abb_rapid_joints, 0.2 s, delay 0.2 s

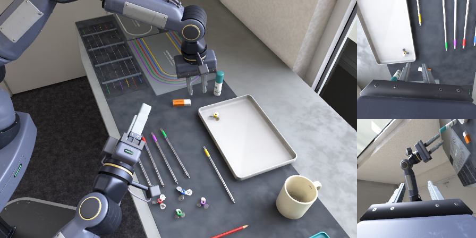R joints 30 101 88 91 -27 24 -143, 522 139 265, 10 97 21, -40 23 -89, 60. L joints 16 45 6 58 -27 67 -76, 616 384 141, 11 3 -99, -94 -33 -11, 30. Torso joints 523. Camera 690 -293 777, -12 65 -75, 98 20 1
T_ROB_R: MoveAbsJ [30.4,101.0,88.2,90.9,-26.7,24.3,-143.3], vmax, fine, tool0;
T_ROB_R: g_MoveTo 60.2;
T_ROB_L: MoveAbsJ [16.4,45.4,6.3,58.2,-26.6,67.2,-75.9], vmax, fine, tool0;
T_ROB_L: g_MoveTo 29.9;
Set_torso [523.2];

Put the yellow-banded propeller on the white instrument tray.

T_ROB_R: MoveAbsJ [30.4,100.9,88.2,90.9,-26.7,24.3,-143.2], vmax, fine, tool0;
T_ROB_L: MoveAbsJ [16.3,44.6,6.4,58.9,-26.5,67.7,-75.8], vmax, fine, tool0;
